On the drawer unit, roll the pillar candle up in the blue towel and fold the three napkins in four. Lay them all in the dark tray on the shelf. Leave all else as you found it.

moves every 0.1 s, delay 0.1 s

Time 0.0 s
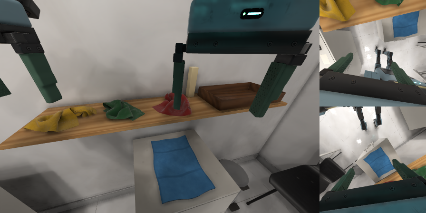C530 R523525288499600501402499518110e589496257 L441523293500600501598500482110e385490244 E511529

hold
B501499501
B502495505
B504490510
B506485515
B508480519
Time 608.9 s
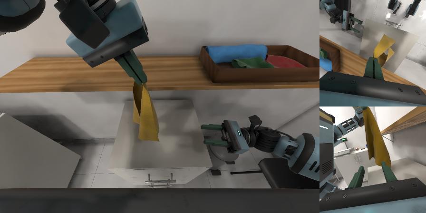C549 R541595295400500508508500600049e642567237 L489541302534592517407536491002e400520286 E500549

Re497513492
Re497514492
Re496515492
Re495517491
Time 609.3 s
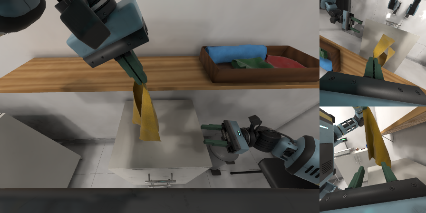C549 R541595296400500508508500600049e641573233 L489541302534592517407536491002e400520286 E500549

Re494518490
Re493519490
Re492520490
Re490522490
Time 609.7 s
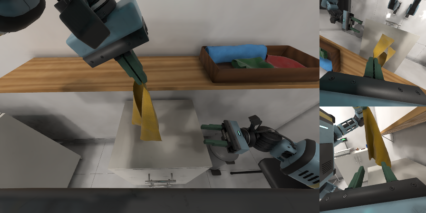C549 R540595296400500508508500600049e638581229 L489541302534592517407536491002e400520286 E500549

R501500500e488523490
Re486524490
R500500499e484525490
Re485521492
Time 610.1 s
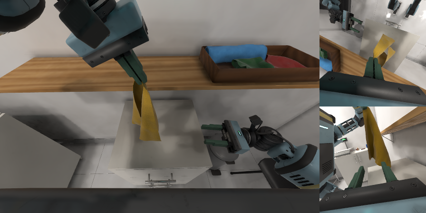C549 R541595295400500508508500600049e632593223 L489541302534592517407536491002e400520286 E500549

R500500500
hold
hold
hold
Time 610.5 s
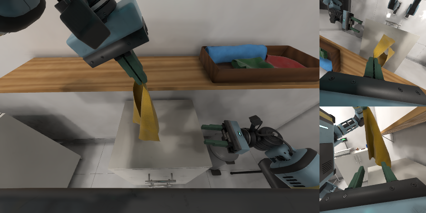C549 R541595295400499508508500600049e630596222 L489541302534592517407536491002e400520286 E500549

R486505499501499504496
R472511498501499509500
R466513497501499512496
R467512497501500512500
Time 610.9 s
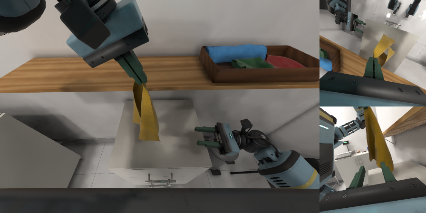C549 R533598295401491507507500600041e625602223 L489541302534592517407536491002e400520286 E500549

R468513497501500511495
R468513497501500511500
R468513497501499512496
R470512497501499511500
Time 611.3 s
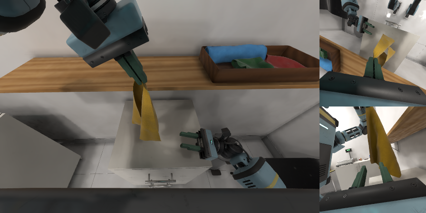C549 R519604293404473506506500600032e609615222 L489541302534592517407536491002e400520286 E500549

R481507498500500506500
hold
R500501500500500500500
hold
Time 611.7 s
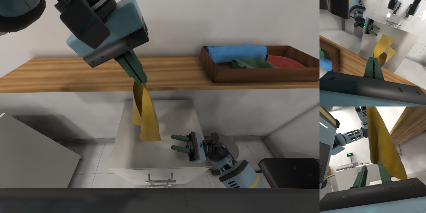C549 R512607292406466505506500600032e599620222 L489541302534592517407536491002e400520286 E500549

hold
hold
hold
hold
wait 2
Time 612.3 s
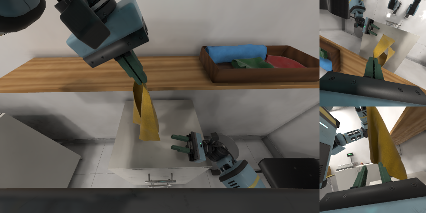C549 R512607292406466505506500600032e599620222 L489541302534592517407536491002e400520286 E500549

R493497500
R485495500
R481494500500500499500
R481494500
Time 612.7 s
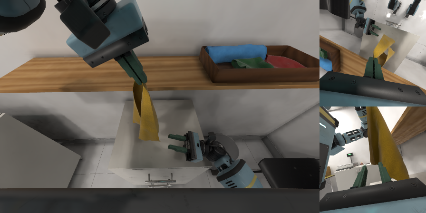C549 R508605292406466505505500600032e598621223 L489541302534592517407536491002e400520286 E500549

R482494500
R482495499
R482494499500500499500
R483494500
